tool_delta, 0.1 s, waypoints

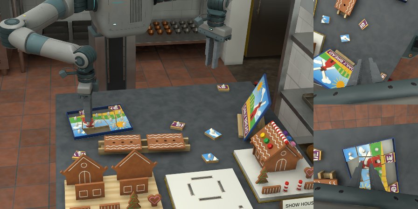R -238 995 1529, 1 100 0, 3 0 100, 22. L 241 809 1651, 0 100 0, -68 0 74, 22. Base. Camera 1048, 2 52 85, 100 -3 0

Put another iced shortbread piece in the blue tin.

R400503491500500539500 L500500500 B500500500
